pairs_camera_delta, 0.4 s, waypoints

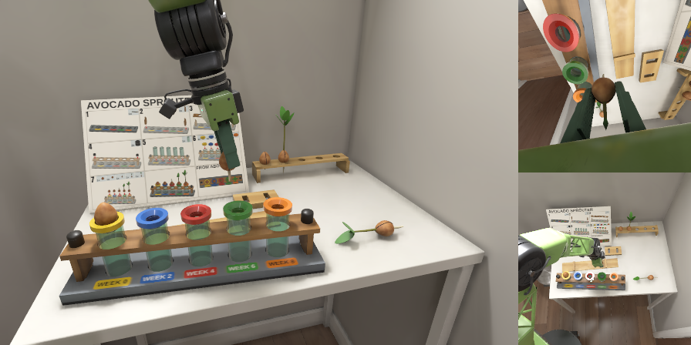R -53 -19 573, 21 86 46, -33 -38 86, 34. Base. Camera 402, -1 -92 -40

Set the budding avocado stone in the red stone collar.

position x=-49 y=+35 z=-54 rotation rx=-0.4 ry=+0.5 rz=+0.1 grip=-11 | base forward=+0 left=+0 turn_left=+0.0
